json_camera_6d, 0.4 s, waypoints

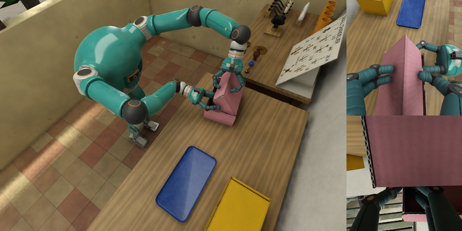R 216 -50 816, 88 43 -21, 48 -76 43, 4, tips 0 -12 145, 12 9 145, -12 8 146. L 242 -115 791, -12 88 46, -91 -28 30, 48, tips 0 34 130, 12 -28 130, -12 -33 130. Base. Camera 785, -6 -53 -84
{"right": {"position": [0.216, -0.050, 0.816], "rotation": [-0.021, 0.482, 0.876, 0.479, -0.764, 0.432], "gripper": 0.004, "thumb": [0.000, -0.012, 0.145], "index": [0.012, 0.009, 0.145], "middle": [-0.012, 0.008, 0.146]}, "left": {"position": [0.242, -0.115, 0.791], "rotation": [-0.396, 0.381, -0.836, -0.910, -0.283, 0.302], "gripper": 0.048, "thumb": [0.000, 0.034, 0.130], "index": [0.012, -0.028, 0.130], "middle": [-0.012, -0.033, 0.130]}, "base": [0.000, 0.000, 0.000]}

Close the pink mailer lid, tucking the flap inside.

{"right": {"position": [0.216, -0.049, 0.817], "rotation": [-0.023, 0.481, 0.876, 0.479, -0.764, 0.432], "gripper": 0.018, "thumb": [0.000, -0.019, 0.145], "index": [0.012, 0.016, 0.146], "middle": [-0.012, 0.016, 0.147]}, "left": {"position": [0.243, -0.113, 0.794], "rotation": [-0.395, 0.382, -0.836, -0.910, -0.287, 0.299], "gripper": 0.032, "thumb": [0.000, 0.029, 0.129], "index": [0.012, -0.028, 0.130], "middle": [-0.012, -0.029, 0.130]}, "base": [0.000, 0.000, 0.000]}
